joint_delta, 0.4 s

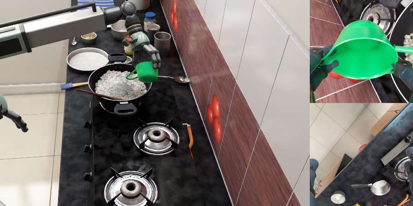R joints -23 116 190 0 -115 -67, 557 49 403, 1 0 -100, 0 100 0, 126, tips 0 -75 146, 12 74 147, -12 74 147. L joints 59 97 272 48 -89 -59, 567 689 303, 68 -30 -67, -71 -8 -70, 76, tips 0 50 145, 12 -44 147, -12 -42 147. Torso joints 715. Camera 1271 -280 1122, -44 64 -64, 80 60 5

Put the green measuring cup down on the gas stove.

L400521501223627230485t500487500i500513499m500512499
